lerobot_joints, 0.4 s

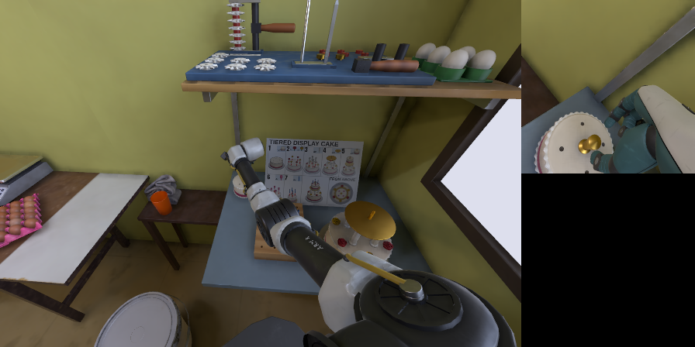R joints 51 9 46 -1 -59 11, 694 -352 125, 5 -1 -100, 96 -27 5, 21, tips 15 21 125, 15 72 125, 7 44 74, -10 40 66, -21 39 60. Torso joints 436. Base. Head -32 40. Camera 66 -49 699, 65 -40 -65, -53 -85 0
{"j1.pos": 51.4, "j2.pos": 9.3, "j3.pos": 46.2, "j4.pos": -1.0, "j5.pos": -58.5, "j6.pos": 10.7, "grip.pos": 22, "thumb_x.pos": 15.4, "thumb_y.pos": 21.5, "thumb_z.pos": 124.6, "index_x.pos": 15.0, "index_y.pos": 71.7, "index_z.pos": 125.3, "middle_x.pos": 6.6, "middle_y.pos": 43.7, "middle_z.pos": 74.3, "ring_x.pos": -9.5, "ring_y.pos": 40.4, "ring_z.pos": 65.8, "little_x.pos": -21.5, "little_y.pos": 39.3, "little_z.pos": 59.5, "t1.pos": 436.3, "forward.pos": 0.0, "left.pos": 0.0, "turn_left.pos": 0.0, "pan.pos": -32.0, "tilt.pos": 40.1}

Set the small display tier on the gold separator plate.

{"j1.pos": 51.4, "j2.pos": 9.0, "j3.pos": 40.3, "j4.pos": -1.7, "j5.pos": -52.8, "j6.pos": 11.6, "grip.pos": 8, "thumb_x.pos": 14.5, "thumb_y.pos": 31.2, "thumb_z.pos": 124.6, "index_x.pos": 15.1, "index_y.pos": 62.8, "index_z.pos": 125.4, "middle_x.pos": 6.5, "middle_y.pos": 43.8, "middle_z.pos": 74.5, "ring_x.pos": -9.6, "ring_y.pos": 40.4, "ring_z.pos": 65.6, "little_x.pos": -21.4, "little_y.pos": 39.3, "little_z.pos": 59.6, "t1.pos": 436.3, "forward.pos": 0.0, "left.pos": 0.0, "turn_left.pos": 0.0, "pan.pos": -32.0, "tilt.pos": 40.1}
